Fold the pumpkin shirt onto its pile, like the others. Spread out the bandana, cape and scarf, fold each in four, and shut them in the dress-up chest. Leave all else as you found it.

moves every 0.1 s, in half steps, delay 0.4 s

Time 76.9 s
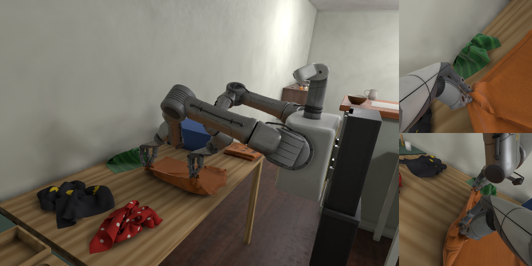C518 R501637526490598482413500550000t517543634i526554636m502552635r488550630e550551595 L442643559490598483586500450000t517461634i526447635m502448634r489451631e484544479

R523508537493500504500t506542476 L516504521493500504500t506457477
R524510535493500504500t506542476 L516506521493500504500t506457477e519512538
R521512532493500504500t506542476 L513508518493500504500t506457477e519514538
R520516528493502504500t506542476 L513510515492500506500t506457477
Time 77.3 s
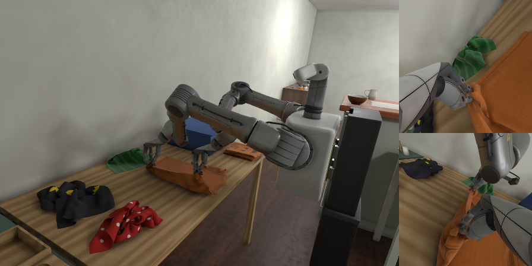C518 R505636534487596477413500550000t517543634i526554636m502552635r488550630e557551605 L445643564486596477586500450000t517461634i526447635m502448634r489451631e487545487

R517520525493502504500t506542476 L510512516492500506500t506457477
R514524523490500504500t506542476 L510516513492502506500t506457477
R513528518490500504500t506542476 L509518511492500506500t506457477
R511528514492500506500t506542476 L509518508492500506500t506457477
